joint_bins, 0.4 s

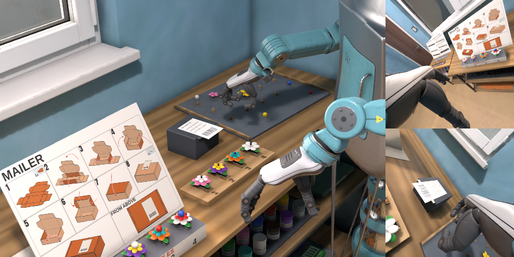R joints -23 41 3 131 8 -72 54, 334 -376 107, 0 0 -100, 89 -46 0, 20, tips 17 22 107, 17 72 108, 6 44 74. L joints 39 98 -42 129 68 -47 37, 408 387 294, 0 0 -100, -99 12 0, 96, tips 15 12 123, 21 -106 124, 4 -106 125. Torso joints 331. Base. Camera 654 1257 971, -9 -87 -49, -99 13 -4

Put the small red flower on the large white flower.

98 129 177 99 147 152 137 55 128 128 128 128 128 128 128 128 128 128 128 128 128 128 128 128 255 128 128 128 128 128 128 128 128 128 128 128 128 128
